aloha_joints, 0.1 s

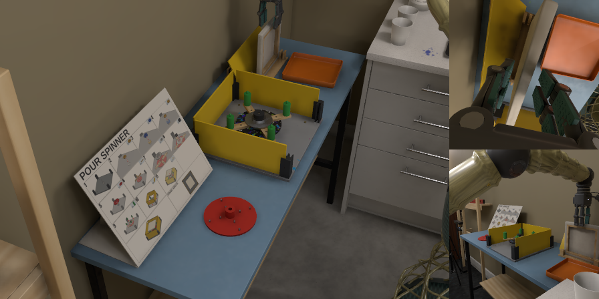R joints 132 33 31 59 -44 -84 -83, 903 -471 203, 0 0 -100, -100 4 0, 42. Torso joints 460. Base. Camera 331 1327 1173, 30 -71 -64, -92 -38 -1
[2.309, 0.576, 0.541, 1.032, -0.771, -1.474, -1.441, 0.37, 0.460, 0.000, 0.000, 0.000]

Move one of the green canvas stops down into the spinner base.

[2.324, 0.558, 0.552, 1.029, -0.765, -1.496, -1.424, 0.37, 0.461, 0.000, 0.000, 0.000]
